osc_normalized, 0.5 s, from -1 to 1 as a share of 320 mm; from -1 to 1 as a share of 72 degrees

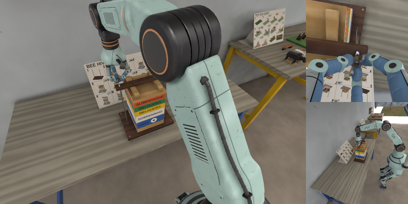R 560 16 1111, 0 0 -100, 50 86 0, 12, tips 0 -15 147, 12 7 146, -12 6 146. Base. Camera 39 167 1521, 57 -37 -74, -54 -84 0

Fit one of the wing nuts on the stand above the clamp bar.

[-0.001, 0.002, -0.057, 0.000, 0.000, 0.000, 0.99, 0.000, 0.000, 0.000, 0.000, 0.000, 0.000, 0.000, 0.000, 0.000, 0.000, 0.000, 0.000]
